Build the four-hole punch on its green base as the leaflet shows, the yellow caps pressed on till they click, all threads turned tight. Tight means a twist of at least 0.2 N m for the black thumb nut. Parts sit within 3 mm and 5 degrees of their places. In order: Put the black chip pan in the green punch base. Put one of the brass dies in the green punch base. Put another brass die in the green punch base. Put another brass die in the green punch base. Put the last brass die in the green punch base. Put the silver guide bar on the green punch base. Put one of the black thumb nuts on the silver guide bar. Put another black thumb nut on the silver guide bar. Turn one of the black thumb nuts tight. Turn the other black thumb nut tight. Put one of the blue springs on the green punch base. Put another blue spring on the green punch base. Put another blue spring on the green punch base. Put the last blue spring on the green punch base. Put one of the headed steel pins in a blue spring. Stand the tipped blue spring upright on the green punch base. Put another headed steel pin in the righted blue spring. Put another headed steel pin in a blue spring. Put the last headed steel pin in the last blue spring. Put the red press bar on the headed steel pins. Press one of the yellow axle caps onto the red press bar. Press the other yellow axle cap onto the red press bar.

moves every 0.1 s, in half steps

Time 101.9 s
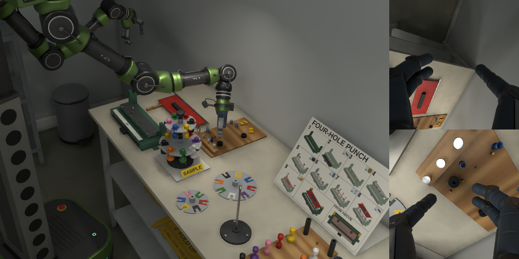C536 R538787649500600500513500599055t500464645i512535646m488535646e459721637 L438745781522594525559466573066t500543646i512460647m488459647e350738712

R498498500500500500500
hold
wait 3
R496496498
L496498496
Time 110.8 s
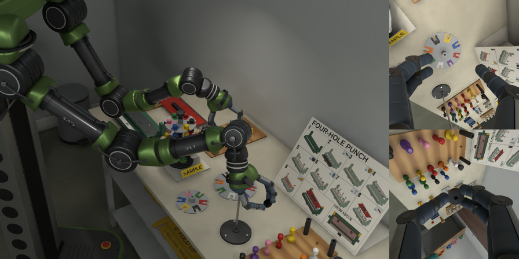C536 R562742497564576495568446550016t500484645i512516646m488517646e456718523 L542751604534594498594466497066t500543646i512460647m488459647e435744632

B503494480
hold
hold
hold
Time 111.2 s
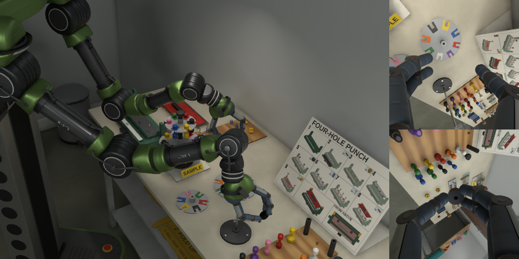C536 R558742486564576492570446547016t500484645i512516646m488517646e455718518 L543751594534594496594466492066t500543646i512460647m488459647e436744628

hold
hold
hold
hold
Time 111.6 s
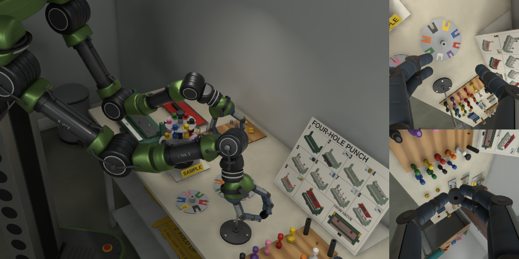C536 R558742486564576492570446547016t500484645i512516646m488517646e455717518 L543751593534594496594466492066t500543646i512460647m488459647e436744628

hold
hold
hold
hold
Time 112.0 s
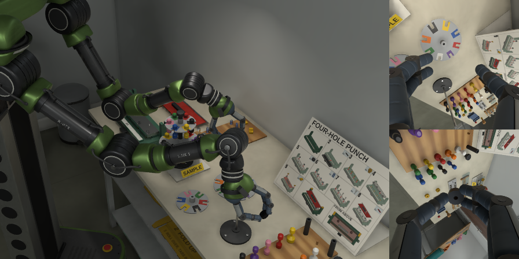C536 R558742486564576492570446547016t500484645i512516646m488517646e455717518 L543751594534594496594466492066t500543646i512460647m488459647e436744628

hold
L503512530498494504500t500496500i500504500m500504500
L509528563495486510500t500495500i500505500m500505500
L521550603492476519500
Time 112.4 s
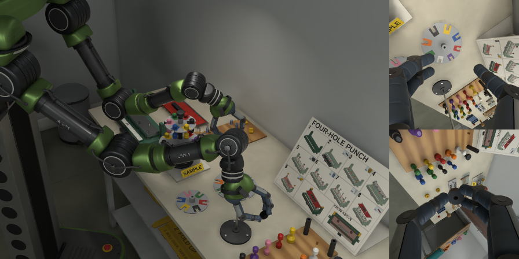C536 R558742486564576492570446547016t500484645i512516646m488517646e455717518 L543753597532595496594468494061t500540646i512462647m488462647e437744629

L533566630490468525500t500497500
L545576645491462531500t500490498i500508499m500508499
L551582652491460533500t500496499i500503499m500503499
L553584652493462533500t500501500i500499500m500499500
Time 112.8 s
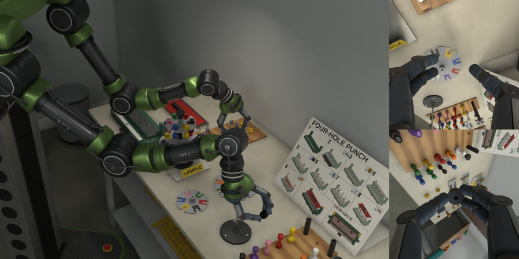C536 R558742486564576492570446547016t500484645i512516646m488517646e455717518 L550766620516599495598485516048t500533645i512468646m488468646e442742635

L553584652495464533500
L551586650496470528500
L549586650500476524500m500499500
L547588651504484518500
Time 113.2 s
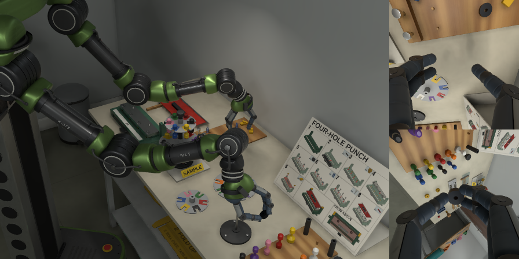C536 R558742486564576492570446547016t500484645i512516646m488517646e455717518 L559779643501600495595501531055t500536645i512465647m488464646e454735643

L543584647507494509500
L537574629508502501500
L527558606510506495500
L518536569
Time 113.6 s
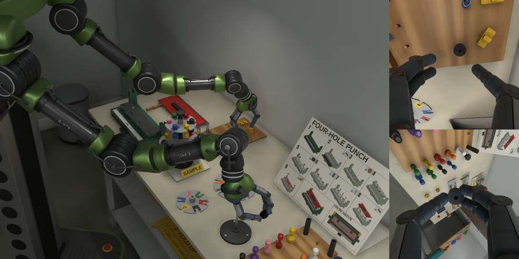C536 R558742486564576492570446547016t500484645i512516646m488517646e455717518 L564790661498600498595503532055t500537645i512465647m488464646e462728651

L507516536506504496500
L501504514
hold
hold
hold
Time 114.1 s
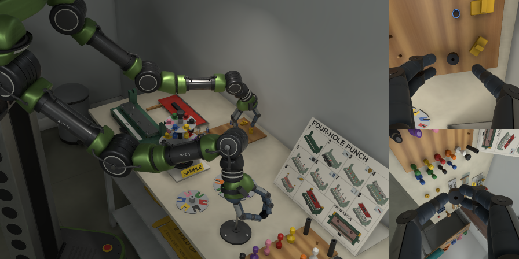C536 R558742486564576492570446547016t500484645i512516646m488517646e455717518 L566793666500600500595500531055t500537645i512465647m488464646e463727652

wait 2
L496498496
hold
Rt500507498i500493497m500492497
hold
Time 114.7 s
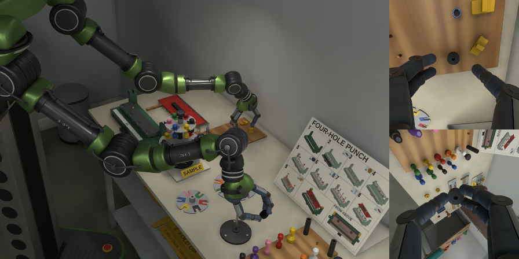C536 R558742486564576492570446547016t500483645i512516646m488516646e455717518 L565793666500600500595500531055t500537645i512465647m488464646e462727652

hold
L500514498t500492500i500508500m500508500
L502530496t500488500i500512500m500512500
L501544494t500488500i500512500m500512500
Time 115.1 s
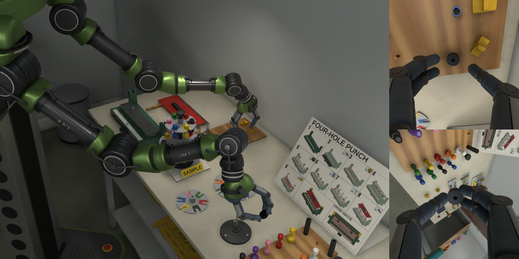C536 R558742486564576492570446547016t500483645i512516646m488516646e455717518 L566795665500600500595500531039t500528646i512472647m488472646e463727652

L501548494t500488500i500512500m500512500
L499544494t500489500i500512500m500512500
L498536496t500497499i500502499m500502499
L496522498t500494498i500505499m500505499
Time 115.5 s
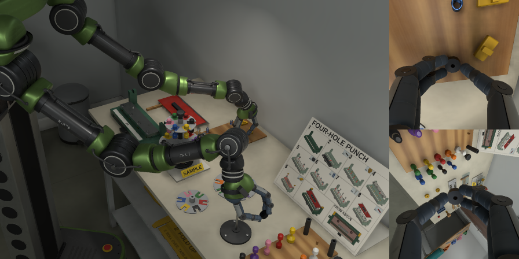C536 R558742486564576492570446547016t500483645i512516646m488516646e455717518 L566802665500600500595500531020t500519645i512482646m488482646e466724652

L496510500t500499500i500501500m500501500
L496504500t500496500i500505500m500504500
Lt500493498i500507498m500505499
Lt500491497i500508497m500506498
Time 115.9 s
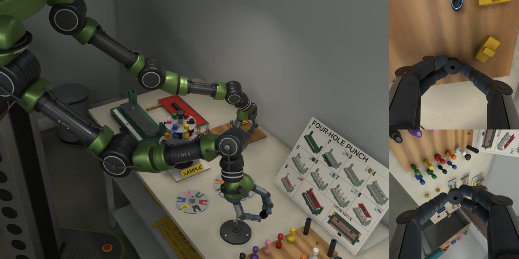C536 R558742486564576492570446547016t500483645i512516646m488516646e455717518 L566803665500600500595500531018t500517645i512483647m488483646e466723652

Lm500506498
hold
Li500507498
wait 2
L496494500
Ri500495499m500494498 L496486500
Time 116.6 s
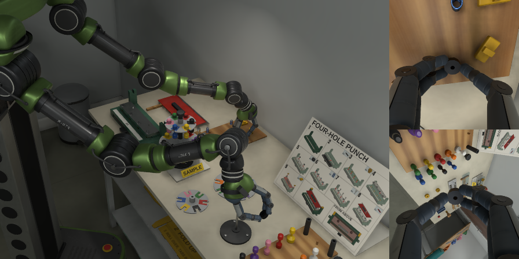C536 R558742486564576492570446547016t500483645i512516646m488516646e455717518 L566803665500600500595500531017t500517645i512483646m488483646e466723652

L496470500
L498454496498496500500
L500446472486478499500t500493498i500507498m500505499
L501444442472454498500t500495498i500506498m500504499
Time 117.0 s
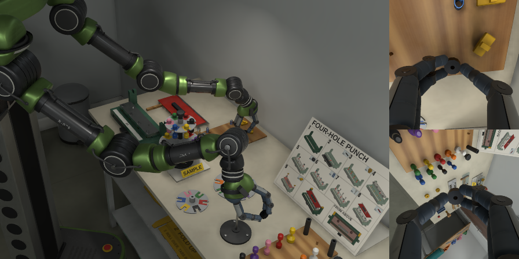C536 R558742486564576492570446547016t500483645i512516646m488516646e455717518 L566797663500600497594501535017t500517645i512483647m488483646e464725652

L504444411460432499500
L511440393454416500500
L516436382452408502500
L520434380452404502500
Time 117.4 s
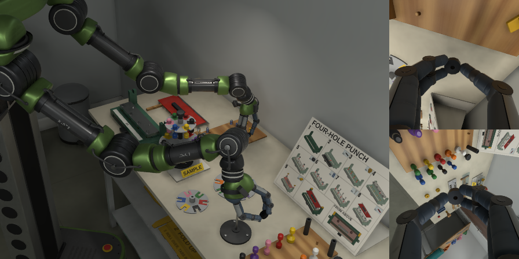C536 R558742486564576492570446547016t500483645i512516646m488516646e455717518 L568789646506596474570514570018t500517645i512483647m488483646e465725647

L522434380454402502500
L522434382456400502500
L520438386460400503500
L518442388462398503500
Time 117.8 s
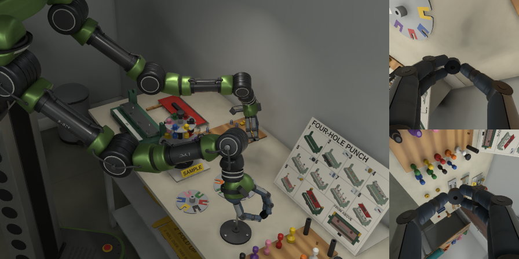C536 R558742486564576492570446547016t500483645i512516646m488516646e455717518 L572779627523589460526534590018t500517645i512483647m488483646e467722641

L515446394466398503500
L509450397468396501500
L502454403472396500500
L496456406472396500500t500494498m500505498
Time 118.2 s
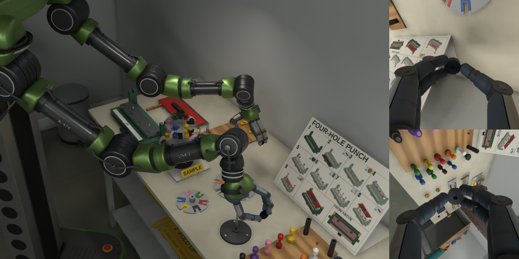C536 R558742486564576492570446547016t500483645i512516646m488516646e455718518 L575771611544582465476549584018t500517645i512483647m488483646e468719633

L488458411474396502500t500493498i500507498m500506498
L483460415472396502500t500492498
L479458418470398503500
L477458422466402501500t500493498i500506498m500505499
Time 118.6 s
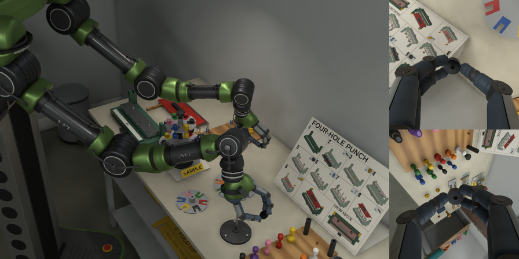C536 R558742486564576492570446547016t500483645i512516646m488516646e455718518 L573765598559579482437559551017t500517645i512483647m488483646e468718625

L482458433466416501500i500507497m500506498
L487462447468432501500t500495498i500506498m500504498
L493472466476456500500
Li500505499m500504499
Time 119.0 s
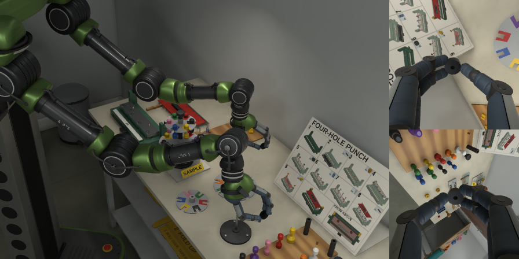C536 R558742486564576492570446547016t500483645i512516646m488516646e455718518 L572760590564577491425564516017t500518645i512483646m488483646e468716620

hold
hold
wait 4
L498498504
hold
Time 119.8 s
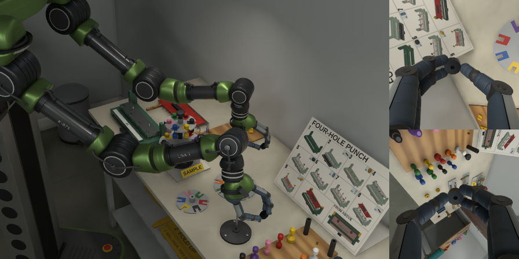C536 R558742486564576492570446547016t500483645i512516646m488516646e455718518 L572759589564577491425564514018t500517645i512483647m488483646e468716620

hold
R496494502 L496494502
R496486502e504484500 L496486502e504482500
R496472502e504468500 L496472502e504468500
